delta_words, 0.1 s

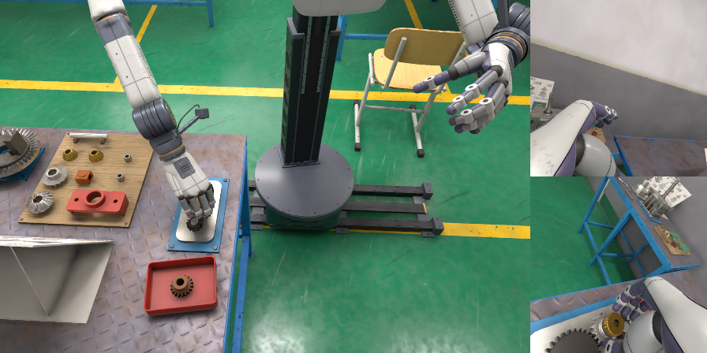R -152 711 494, 0 100 0, 63 0 -78, 38, tips 15 20 124, 21 73 126, 4 73 125, -13 73 121, -27 75 109. L 267 363 446, -87 44 -23, -6 36 93, 96, tips 15 12 123, 21 -106 124, 4 -106 125, -13 -107 122, -28 -104 102. Base. Camera 1547, 0 78 63, 100 0 0

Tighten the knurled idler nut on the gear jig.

R ccw 10 close 1t500500500i500500500m500500500r500500500l500499500 L right 0 B500500500
